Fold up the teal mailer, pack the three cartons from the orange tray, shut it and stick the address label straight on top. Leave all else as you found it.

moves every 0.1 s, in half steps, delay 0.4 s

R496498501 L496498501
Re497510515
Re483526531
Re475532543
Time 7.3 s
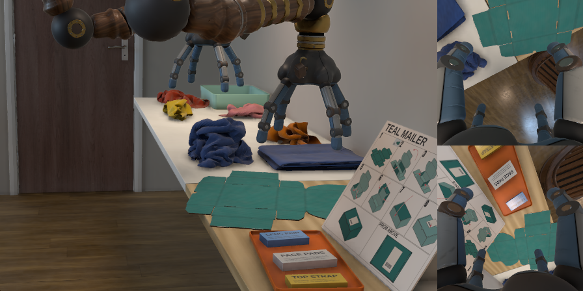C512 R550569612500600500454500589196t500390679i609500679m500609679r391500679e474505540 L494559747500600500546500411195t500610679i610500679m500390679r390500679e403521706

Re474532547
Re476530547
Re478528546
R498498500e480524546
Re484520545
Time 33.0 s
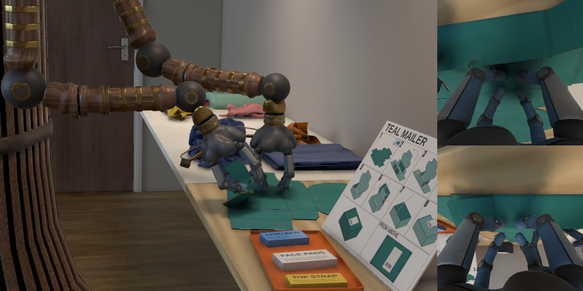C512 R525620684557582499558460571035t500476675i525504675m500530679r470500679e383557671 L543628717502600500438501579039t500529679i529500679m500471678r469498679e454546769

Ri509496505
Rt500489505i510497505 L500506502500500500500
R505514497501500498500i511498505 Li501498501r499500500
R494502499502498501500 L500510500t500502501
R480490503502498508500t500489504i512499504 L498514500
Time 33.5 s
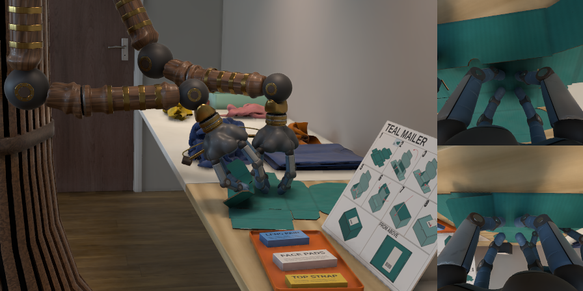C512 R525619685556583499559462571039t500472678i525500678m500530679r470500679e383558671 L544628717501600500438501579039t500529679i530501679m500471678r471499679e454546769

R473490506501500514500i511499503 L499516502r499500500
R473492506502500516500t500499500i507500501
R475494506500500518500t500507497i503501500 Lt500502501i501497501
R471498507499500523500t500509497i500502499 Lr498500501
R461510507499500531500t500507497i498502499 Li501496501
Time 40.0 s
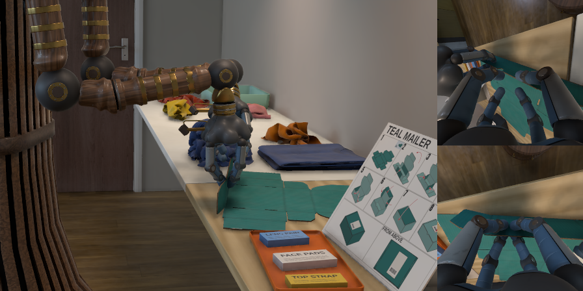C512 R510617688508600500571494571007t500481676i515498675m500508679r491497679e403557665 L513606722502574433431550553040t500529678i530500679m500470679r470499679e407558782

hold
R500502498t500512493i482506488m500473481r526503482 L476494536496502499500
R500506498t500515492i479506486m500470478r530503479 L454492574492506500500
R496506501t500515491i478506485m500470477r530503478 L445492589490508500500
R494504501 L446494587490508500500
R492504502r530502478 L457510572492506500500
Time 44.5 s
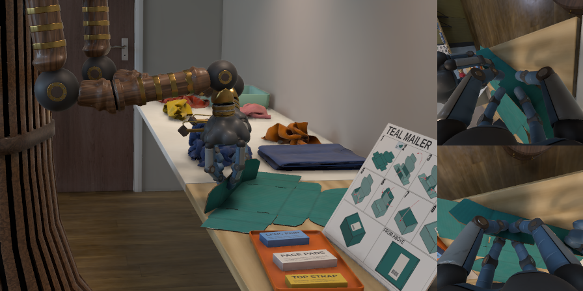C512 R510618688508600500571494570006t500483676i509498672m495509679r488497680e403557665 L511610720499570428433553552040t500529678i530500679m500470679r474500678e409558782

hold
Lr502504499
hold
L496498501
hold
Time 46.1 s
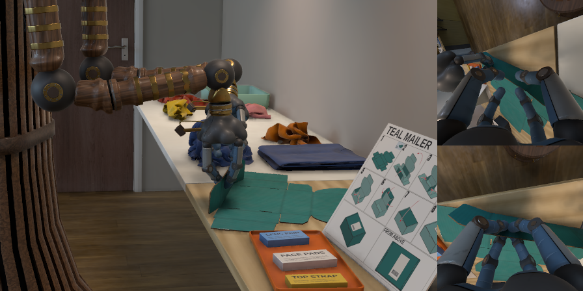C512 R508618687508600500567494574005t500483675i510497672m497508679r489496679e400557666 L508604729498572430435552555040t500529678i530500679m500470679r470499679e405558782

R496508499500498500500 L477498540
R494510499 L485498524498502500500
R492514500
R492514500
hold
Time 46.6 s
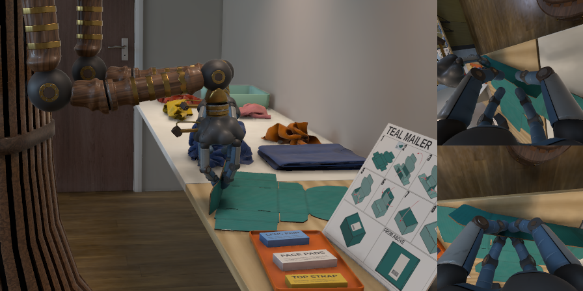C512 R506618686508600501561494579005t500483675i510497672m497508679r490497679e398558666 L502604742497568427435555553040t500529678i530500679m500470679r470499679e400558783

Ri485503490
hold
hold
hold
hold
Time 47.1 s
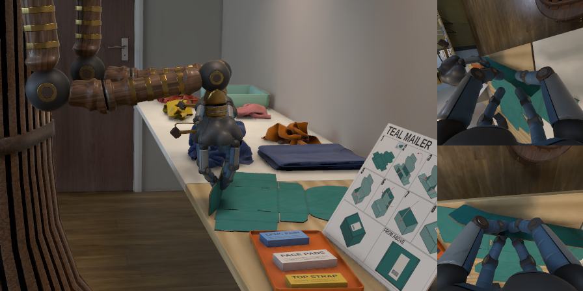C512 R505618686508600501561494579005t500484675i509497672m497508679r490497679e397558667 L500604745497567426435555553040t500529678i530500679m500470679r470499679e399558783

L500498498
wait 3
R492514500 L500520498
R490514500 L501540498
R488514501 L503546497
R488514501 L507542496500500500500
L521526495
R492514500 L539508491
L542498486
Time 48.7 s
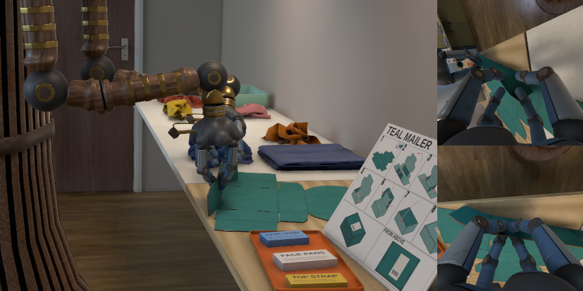C512 R504619686509600501561494579005t500483675i509497672m497508679r490497679e396558667 L508614743496567426435555553040t500529678i530500679m500470679r470500679e408558784

hold
Lr499498501
L499500494
L493500481r498498501
L488500468i501498500
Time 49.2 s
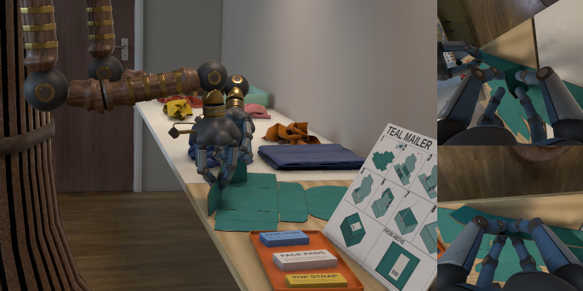C512 R504619686509600501561494579005t500484675i509497672m497508679r490497679e396558667 L514614738496567426435555553040t500529678i530501679m500470679r471501679e413558784

L479502462
L470504458i507495504
L473506445i513495507r501499499
L480508433i520494512
L481508428i527493516r502499499
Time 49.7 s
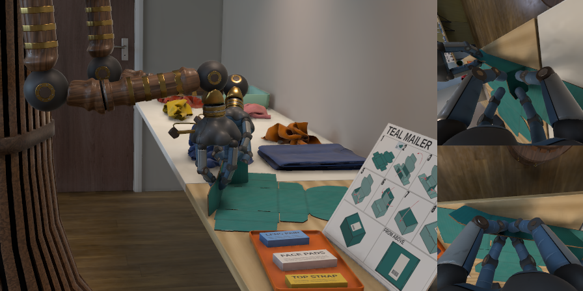C512 R504619686509600501561494579005t500483675i509497672m497508679r489496679e396558667 L513614736496567426435555553040t500529678i524503675m500470679r469500680e412558784

L480510431i538492522r503500498
L474512440i549488527r504500498
L472514449i559491531r504500498
L480512468i535493514r505500499
L495498495i494502497
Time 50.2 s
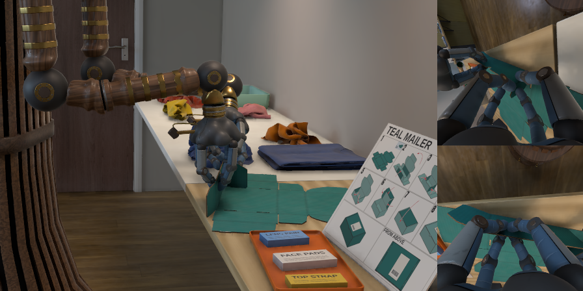C512 R504619684509600500562495579005t500482676i509495672m496506678r489494679e396558667 L509613726497568426435554553040t500529678i501506658m500470679r467499680e407558783

L509490502i481503494
L519480502500500500500i483503494
R496504507 L517458504510500500500
R496498507 L510444506520498499500
R495498503 L503458503516498498500
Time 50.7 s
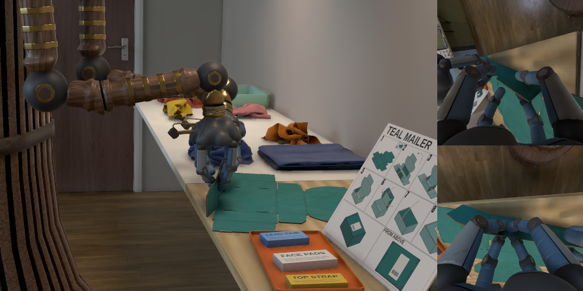C512 R504619685508600500561495579004t500482676i508495671m496505678r489494679e396558667 L505614717496567426435555553040t500529678i547497685m500470679r470499679e404558782

Lr499500500
hold
R500498500 Lr498500500
hold
hold
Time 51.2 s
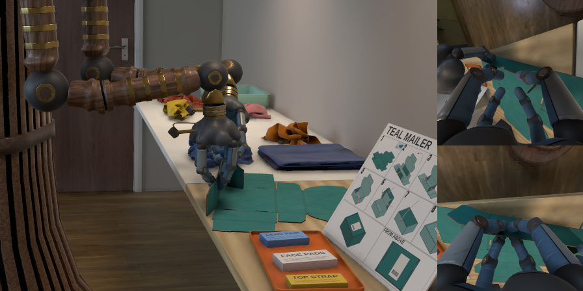C512 R503619686508600501561495579004t500482676i509495672m496506678r489495679e396558667 L509605719498574433435550557040t500529678i530500679m500470679r472500678e407558782

hold
L498500500
hold
hold
R496500501t500511494i489504493m503478485r525504484 L518498516508500500500
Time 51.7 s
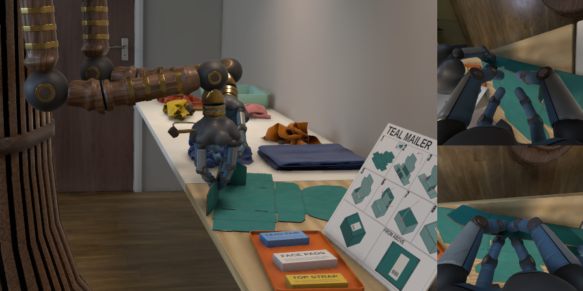C512 R503618686508600501561494579004t500483676i509495672m496506678r489495679e396558667 L508605719498574433435550558040t500529678i530500679m500470679r471500678e407558782

R494500499t500504498i496501497m501492495r509501495 L540496532515500501500
R494498499t500499500i501500500m500501500r499500500 L547494536517500502500
Rt500499500 L547494536519500502500
R496498501t500498499i502500500m501501499r499500499 L545494535518500500500
R494496499500502500500t500498499i503500500m501501499r499500499 L545494535518498500500
R493488497500512500500t500494500i508501502m501506500r494501499 L545498535518498500500
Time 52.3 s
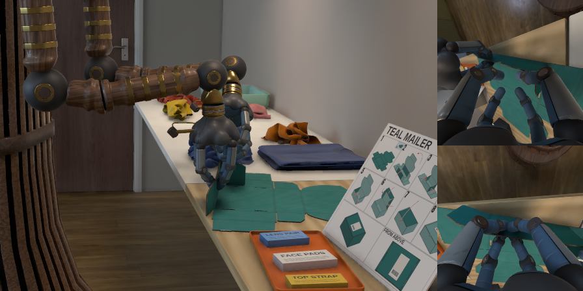C512 R503618686508600501561494579005t500482676i509495672m496506678r488495680e395558667 L513604722497578437435546560040t500529678i530500679m500470679r471500678e412558782

R492472494500520498500t500486502i519504505m503517501r484503499 L547500532518500500500
R490440492500524498500t500487502i517504505m503519500r484504499 L546508530518500500500
R493416489500524500500t500493502i512503504m503515500r489504500 L546516528516500500500
R524438472504514501500t500500501i504502502 L545524524516500500500e549486507
R558476449511504502500t500503501i501501502 L544530521516498498500
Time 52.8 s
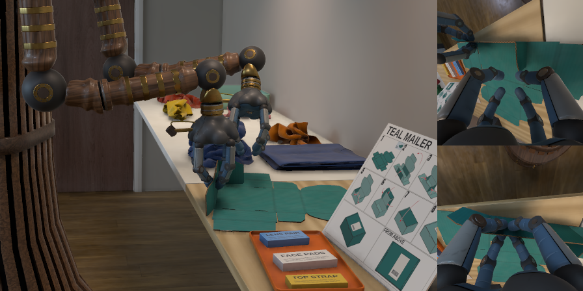C512 R502617686508600501564494577013t500478676i513495672m496510678r485495679e394558667 L527604733497587451434535567040t500529678i530500679m500470679r470500678e426556781

R574500440513500503500t500504500i500501501 L541536517516498498500
R577512441513498501500t500503500 L540540511514500499500
R572524446511498502500 L538540514514500497500
R569534451507500503500 L537538516514500497500
R567540453507500503500 L536538514514500497500
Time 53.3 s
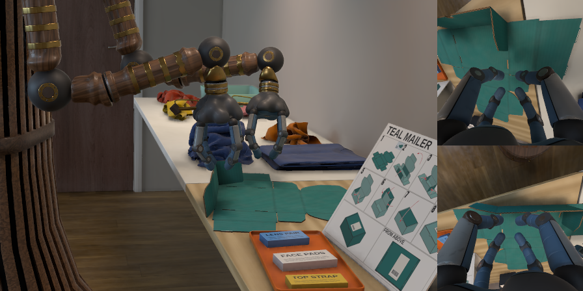C512 R507603679508600503575492565042t500467678i530499678m500529678r470500679e400557665 L540610741497594465434524571040t500529678i530500679m500470679r470500678e439553782

R568542455507500503500 L534536513512500497500
R568544455507500503500 L518522508508498498500
R568544455507500503500
R566544456505500503500e585458462 L498498500
R560540459505500503500
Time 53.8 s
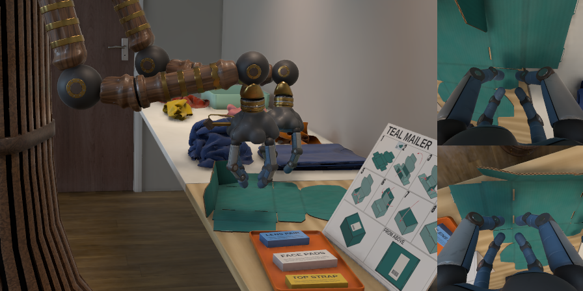C512 R527611665505599513575488565040t500470678i530500679m500529678r470500679e420553656 L551622745498597478434515574040t500529678i530500679m500470679r470500678e450548781

R537524473
hold
L496498501
hold
hold
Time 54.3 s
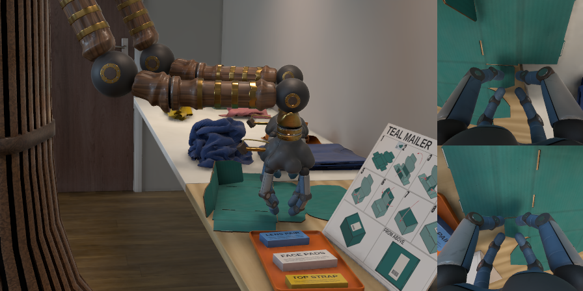C512 R546624653500598519575488565040t500470678i530500679m500529678r470500679e442543646 L554625746499598481434513574040t500529678i530500679m500470679r470500678e453547781

hold
R500500500
R500500502
hold
hold
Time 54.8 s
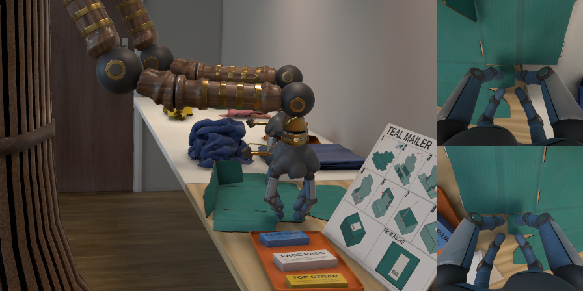C512 R548625651500598519575487565040t500470678i530500679m500529678r470500679e443542646 L554625746499598481434513574040t500529678i530500679m500470679r470500678e453547781

hold
L492496502
R498502500 L486498503500498500500
R498514511494498499500 L489514498508498498500
R501522520487496499500 L495528489514498499500
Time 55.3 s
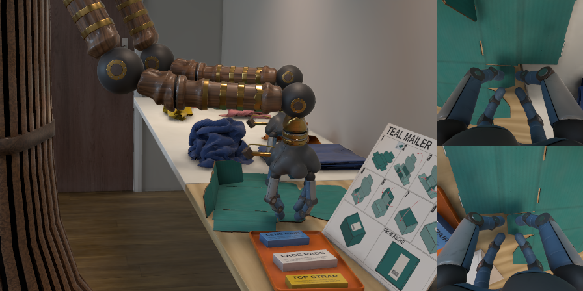C512 R548625652500598519575487565040t500470678i530500679m500529678r470500679e444542646 L554625746499598481434513574040t500529678i530500679m500470679r470500678e453547781

R500518525489498498500 L497520480
R499504523 L499504478
R497496515502500500500r500501500 L497496486498500499500t500501501r500500501
R497492507508500500500t500500501 L497492495492502500500
R499484502510500500500r505505499 L498484499490502500500r504495499
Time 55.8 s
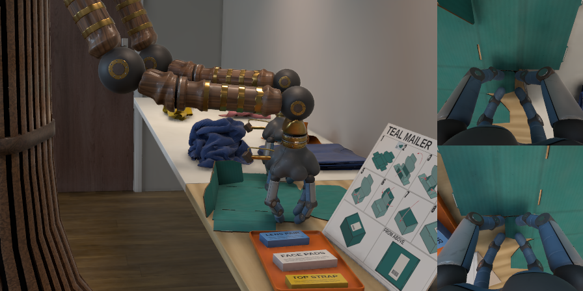C512 R548628654500599513574491567040t500470678i530500679m500529678r470500679e444542647 L552628745499599487433509574039t500529678i530500679m500470679r471500678e452548780

R499476502510498500500r506506498 L498476499490500500500r506494498
R497470507r507507498 L497470495r507494498
R496466511504500499500r509508497 L498466490r508493497
R496462519r510508497 L498462482r509493497
R498462527r511508496 L496462474r510492496
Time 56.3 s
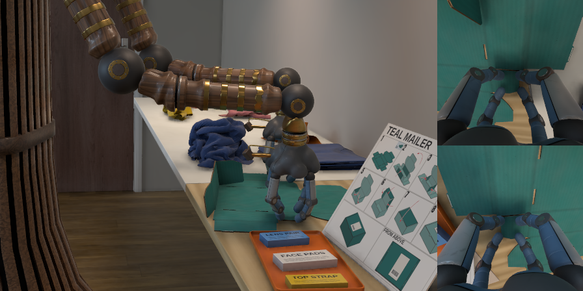C512 R549626656501599517574488566040t500470679i530500679m500529678r465496680e444543648 L553626743499599483433512573040t500530679i530500679m500470679r465504681e452548779

R498464535 L496464466r511491496
R497468542r512509495 L494468458r512491495
R497476550r511509496 L494474450r512490495
R497486556r509506497 L493484444495504503500
R498492554511498502500r504502499 L494492446488502503500r505497499
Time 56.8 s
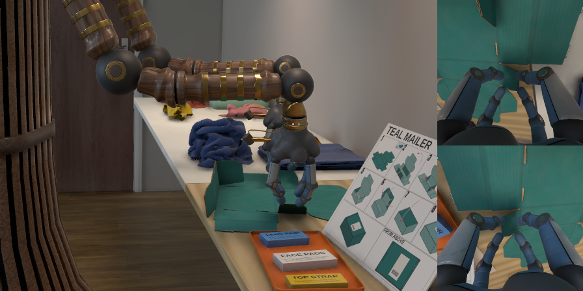C512 R549616660502598518575486565040t500470679i530500679m500529678r466497680e443543648 L553616739500598482432513572040t500530679i530500679m500470679r466503680e451548779

R497496550519498502500r500502501 L494496450482500502500r501498501
R499500548525498500500r497501502 L493502454476502502500r498499502
R498506544531500499500r496500502 L494508458469502501500r496500502
R499518539533500499500r495495502 L495518462467500501500r495501502
R498526537533500499500r495494502 L498526464467500501500r495502502
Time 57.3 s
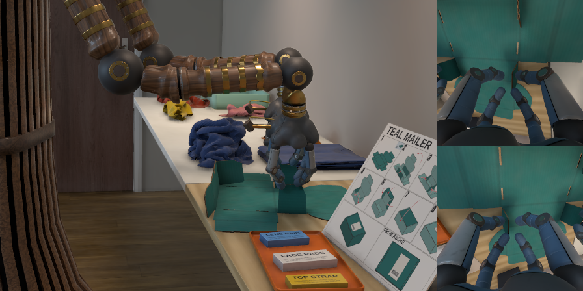C512 R549611673502597523574483565040t500470679i530500679m500529678r478507675e443543651 L552611726499597477433516572040t500530679i530500679m500470679r478493675e453547776

R499530529531500499500r495496502 L498530472467500501500r495503502
R501532520528500498500r496496501 L497532480471498501500r495504502
R499532515524500498500t500500499 L497534488475498500500r496505501
R496530511520500499500r499498500 L498532492479500499500r498505500
R497524505512500499500 L499522496487500499500r500503500
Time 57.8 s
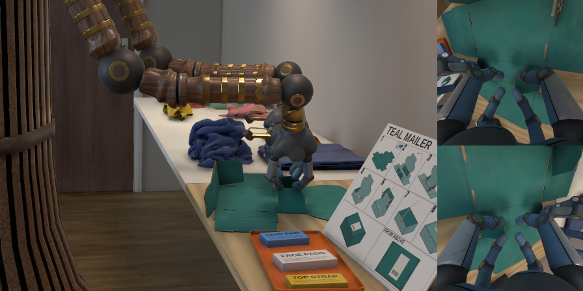C512 R550615685502587549574466558040t500470679i530500679m500529678r473503678e444543652 L551615713497587452433534566040t500530679i530500679m500470679r473494678e452547776

R498510500 L498510500494500499500
R496482493494502499500 L497484507504500499500
R496460484485500499500 L497462515514500499500
R496448472479500499500t500499501 L498446527522500499500
R495448462475500500500 L499446539527500500500
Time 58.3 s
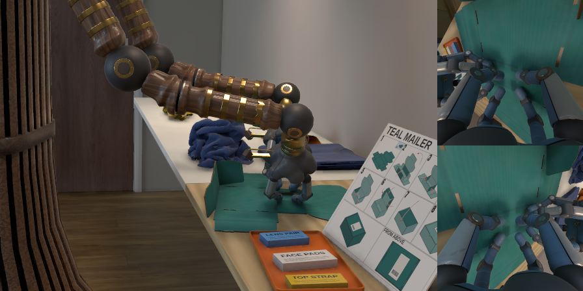C512 R550623689503577564573455551039t500471678i530500679m500529678r470500679e447541651 L551623710497577436432545558040t500529679i530500679m500470679r470500679e453547777

R498456455474500502500 L501456547527500500500
R498464455472500502500 L500466545529500499500
R498466474470500503500 L500466527531502499500
R493466497469500501500 L497464515531502499500
R469480524471498501500 L487476542522500499500
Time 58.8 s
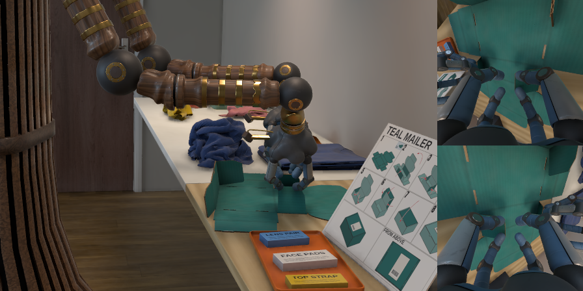C512 R549612681503587550573464558040t500470679i530500679m500529678r470500679e443544651 L551612718498587450432535565040t500530679i530500679m500470679r470500679e451548778

R439496545476498502500 L474492582512500499500
R425502557476500502500 L464506601506500501500
R425504557478500501500 L462514599506500501500
R432518551480500503500 L456526592506500501500
R442534540482500502500 L450540584506500501500
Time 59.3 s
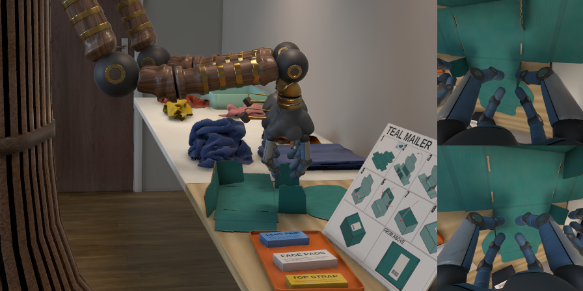C512 R545606678502597525574482565040t500470679i530500679m500529678r470500679e441545653 L550605730499596472433520571040t500530679i530500679m500470679r470500679e451548777

R459550526486500501500 L445550572506500501500
R473562517490500502500 L442554567506500501500
R483568508492500502500 L441558565506500501500
R489564505494498499500 L446554560
R492544502 L465532535504500501500
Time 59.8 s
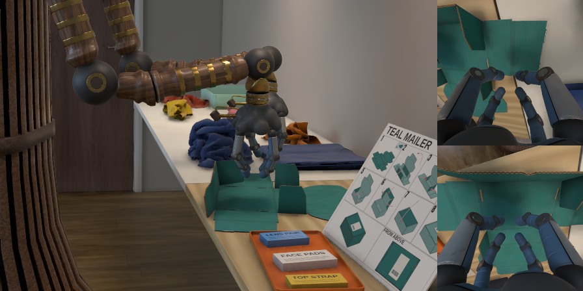C512 R527611692501600506574495567040t500470679i530500679m500529678r470500679e427551661 L538613756500597477433517572040t500530679i530500679m500470679r470500679e437553783

R496524499 L486508511
R500516498
R500514498
L500498498500500500500
R498506500
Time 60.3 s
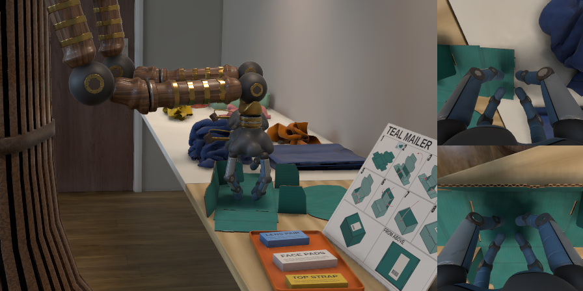C512 R524627693500600500574500567040t500470679i530500679m500529678r470500679e424552663 L526625770499598480433514573040t500530679i530500679m500470679r470500679e422556784

hold
hold
hold
hold
Rr501500500 L500496498
hold
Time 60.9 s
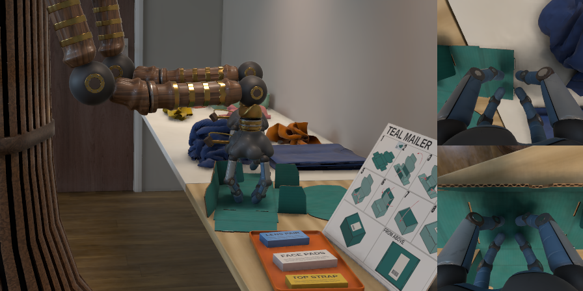C512 R524629693500600500574500567040t500470679i530500679m500529678r470500679e424552663 L526625770499598481433514573040t500530679i530500679m500470679r470500679e422556784

Rt500501500i500500501
Rr500499501
hold
L498502499
L498514492508500500500
Ri501501500 L499526486514500499500
Ri501502500 L499518480510500500500
Rr500501500 L498504476502500500500
Rt500499500r499501500 L497498486490500500500
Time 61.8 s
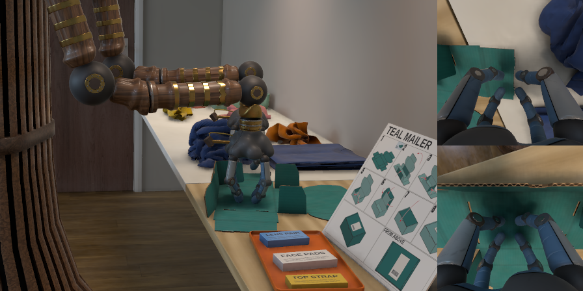C512 R524628693500600500574500568039t500471679i529499679m500529678r471499679e424552663 L526625770499598481433514573040t500530679i530500679m500470679r470500679e423556784

L497492497478500501500
Ri501501501 L498484500471500501500r501497499
Rm500501501 L498474499469500499500r502496499
Rt500499501 L497468497469500501500t500498499r502495499
Ri502501502 L496464493471500501500
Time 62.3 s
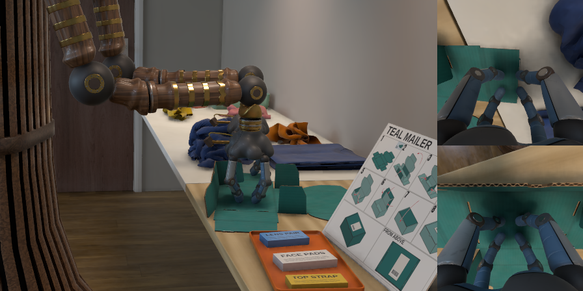C512 R524629693500600500574500567039t500471678i529500678m500529678r471500679e424552663 L527628767499599485433510573041t500530679i530500679m500470679r469503679e423556783

Rt500499501i503501502r499501501 L496460484471500501500r503494499
Rm501501501 L496456474471500501500
Rm501501501r499501501 L499460467473500500500r503494499
Rt500499501i504501502 L499472467478500501500
Ri505501502m501502501 L498500499r503493499
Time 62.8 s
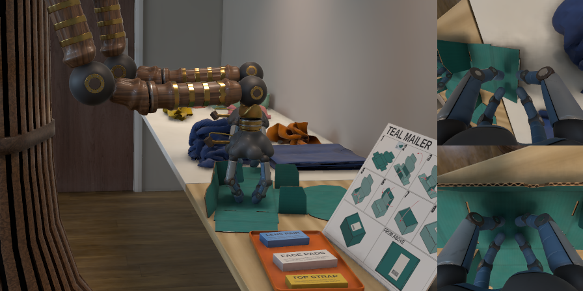C512 R524629693500600500574500567039t500471679i528500678m499529678r471500679e424552663 L526621766498592460432528568041t500531679i530500679m500470679r469502679e424556785

L499528533494502499500
Rt500498501 L501552549
Ri505501501 L501562547t500501500r500498501
L501540529r499499501
Ri505501501 L498512511r498503501
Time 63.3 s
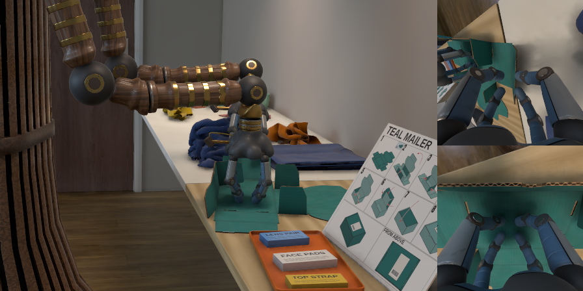C512 R524628693500600500574500567039t500471679i528500679m500529679r470500679e424552663 L526614762497583444432539561039t500529678i530500679m500470679r472498678e424556786

R496508499 Lr498504500
Rr498501500
Ri503500501m501503500 L499498496r499502500
Rr498500500 L498504482502498500500
Ri503499501 L496508466
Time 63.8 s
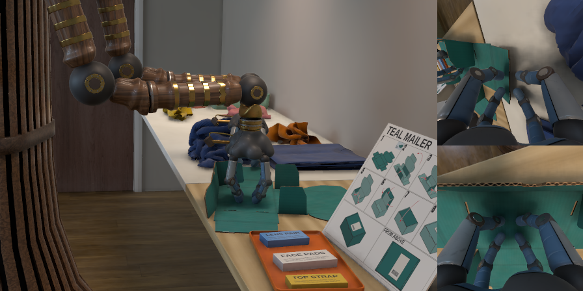C512 R524628693500600500574500567039t500471679i531501679m500529679r470500679e424552663 L527625771497581442432541561040t500530678i530500679m500470679r472496679e427555788

Ri502499502 L495504454504498501500
L496494449508498500500
Rm501500501r500500501 L497474462514500499500
Rt500498500i502499501m500499500r501500500 L498454476516500498500
L498446474514500499500
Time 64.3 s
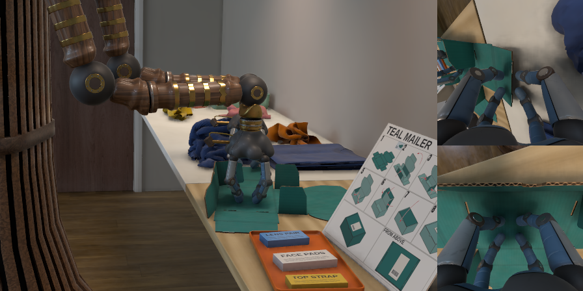C512 R524628693500600500574500567041t500471679i531501679m500531679r469501679e425552663 L526626767498582443432540561040t500530678i530500679m500470679r470500679e426556787

Rt500498500m499498500 L497446468511500502500
Rr501500500 L498446466509500502500t500499500
Rt500499500i500499500r502500499 L499448461508502500500t500499501
Rt500504499i494500498m500495498r506500498 L498454457508502500500
Rt500507498i490500496m500491496r509500496 L499460451506500501500
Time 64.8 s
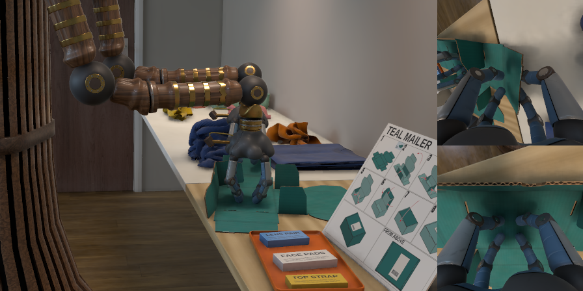C512 R524628693500600500574500567042t500470679i531500679m501531679r469500679e424552663 L526618758499588453432533565040t500530678i530500679m500470679r470500679e422556785

Rt500507497i490500495m500490495r509500496 L498462447506500499500r501499500
Rt500499501i504500502m500504502r496500502 L497464445506500499500t500499499
Rt500495502 L497466425506500501500
Rt500494503 L497470406506500501500
Rt500494503m500505502r495500502 L497482398
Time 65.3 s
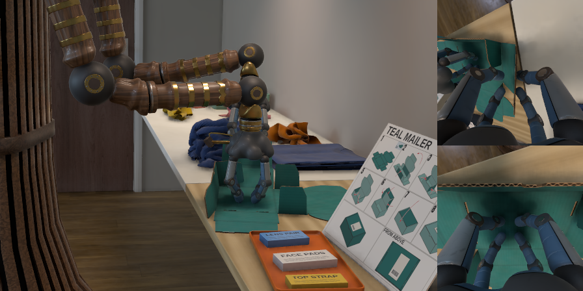C512 R524629693500600500574500567035t500472678i526500677m500526677r474500677e424552663 L525605747498592461431527567040t500530680i530500679m500470679r470500679e424556783

Rt500494503i505501502m500505502r495500502 L496494415502500500500
Rt500494503i506501502m500506502r495501502 L496492484503500495500
Rt500494503i506501502r495501502 L497486556506500492500t500501500
Rt500493503m499505502r495501502 L497484591506500488500
R495504497t500493503i505501502r495500502 L497482593507500486500
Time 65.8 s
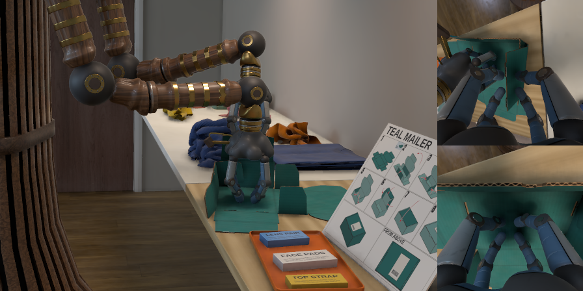C512 R524629693500600500574500567035t500473677i526499678m500527678r473500678e424552663 L525597725499594467431524569039t500529679i530500679m500470679r470500679e429555779

R498490484m499504502 L497474583507500484500
R500476463500500502500t500494503 L497464556507500484500
R501474436503500503500t500501500i499500500m500499500r501500500 L497474495508500490500
R503482417505500505500t500504498i497499499m501497499r503500499 L494492432507500496500
R514488410506500509500t500505498 L498502402508498498500
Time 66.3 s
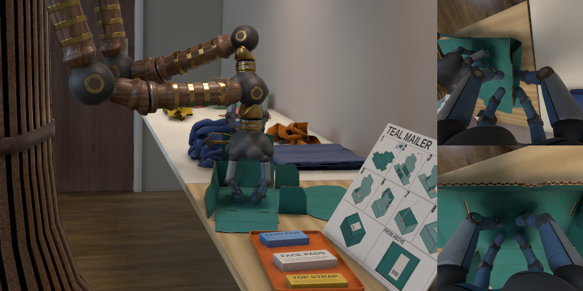C512 R524628693500600500574500567040t500471679i530500679m500530679r470500679e424552663 L525594737507596472433526570040t500530679i530500679m500470679r470500679e423556781

R531488421506500509500 L497506400510498500500
R558488451505500511500 L500520405513498503500
R579486479505500513500 L502534411514498505500
R589484496503500512500 L504544419514498507500
R584484499502500510500 L502550430514498509500
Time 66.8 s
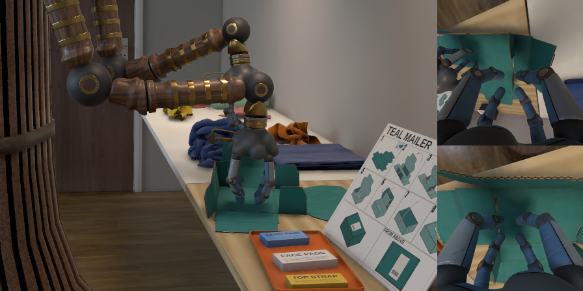C512 R525624676496600503574501568042t500469679i531500679m500531679r469500679e425552658 L524589732515596478435527571040t500530679i530500679m500470679r470500679e421557779

R574482499500500510500 L500552447512500507500
R564484500500500508500 L498554464508500506500
R548486501499500504500 L499558478506500507500
R521490501 L499568488504500507500
L498574492503500505500
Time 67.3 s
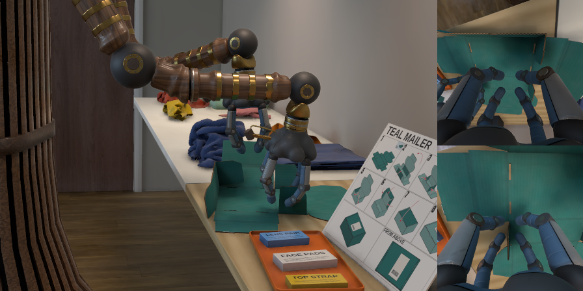C512 R546621668484598508573506568040t500470679i530500679m500530679r470500679e453538654 L525600708509599492432512573040t500530679i530500679m500470679r470500679e435553773

L497576495503500505500
L499562496501500506500
L500538498
L498520500
L497512503500500498500
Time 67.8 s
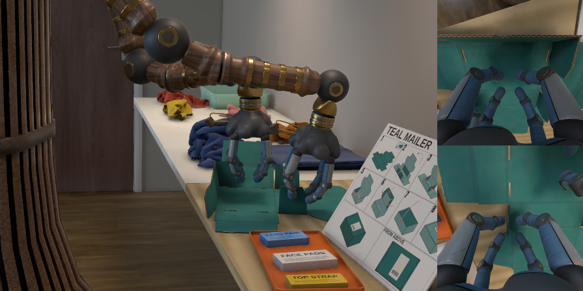C512 R557618668479598508573510568040t500470679i530500679m500530679r470500679e469525655 L525618702502600500432502573040t500530679i530500679m500470679r470500679e442551768

L497510503
L497510503r499500500
hold
Lt500499500
hold
